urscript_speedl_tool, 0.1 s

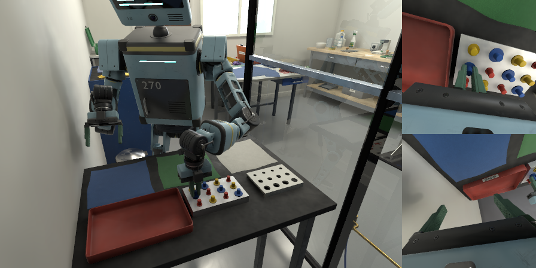R -387 436 808, 11 75 -66, 98 1 17, 110. L -30 574 670, 0 100 1, 94 0 35, 12. Base. Camera 629, -1 45 89, 100 2 0

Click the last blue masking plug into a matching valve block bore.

speedl(in_tool([0.000, 0.000, 0.000, 0.00, 0.00, 0.00]), a=5) # right
rq_move(0) # right
speedl(in_tool([0.000, -0.001, 0.013, 0.00, 0.00, 0.00]), a=5) # left
rq_move(235) # left
set_base([0.000, 0.000, 0.00])
